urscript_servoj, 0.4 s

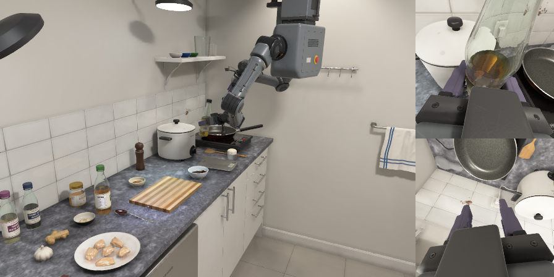R joints 41 21 -69 117 53 -108 159, 489 -49 413, 54 -1 -84, -53 77 -35, 52. L joints 9 43 -69 102 52 -27 31, 487 210 234, 94 -2 -33, -5 -100 -8, 60. Torso joints 771. Base. Camera -827 1715 708, 62 -73 -28, -76 -65 1
servoj([0.7092, 0.3609, -1.2056, 2.0440, 0.9241, -1.8828, 2.7696]) # right
rq_move(114) # right
servoj([0.1553, 0.7420, -1.2073, 1.7856, 0.9102, -0.4789, 0.5407]) # left
rq_move(91) # left
set_torso([0.771])
set_base([0.000, 0.000, 0.0000])

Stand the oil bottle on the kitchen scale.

servoj([0.7180, 0.3459, -1.2135, 2.0355, 0.9367, -1.8798, 2.8238]) # right
servoj([0.2914, 0.6146, -1.2655, 1.6205, 0.7472, -0.2826, 0.4752]) # left
rq_move(118) # left
set_base([0.000, 0.000, 0.0001])
